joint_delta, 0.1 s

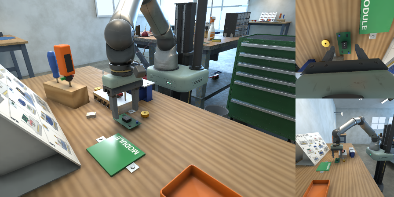R joints -20 48 19 72 -15 63 -50, 588 326 47, 0 1 -100, 100 -1 0, 65. Torso joints 502. Base. Camera 874 744 321, -61 -67 -42, -73 68 -2

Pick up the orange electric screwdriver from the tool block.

R511464506487517544504501
